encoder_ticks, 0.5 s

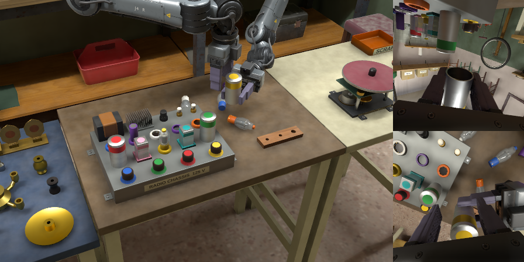R joints -5 3 -49 99 -34 -94 45, 222 54 208, 0 0 -100, -62 78 0, 63. L joints -5 33 -75 69 36 43 31, 244 83 158, 61 -79 -6, 79 61 0, 43. Torso joints 725. Base. Camera 1132 -442 880, -70 32 -64, 41 91 2
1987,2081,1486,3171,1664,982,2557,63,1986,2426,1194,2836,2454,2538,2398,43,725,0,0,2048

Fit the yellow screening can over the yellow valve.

2038,2041,1483,3087,1678,1007,2552,23,1984,2390,1215,2785,2463,2596,2413,33,725,0,0,2048
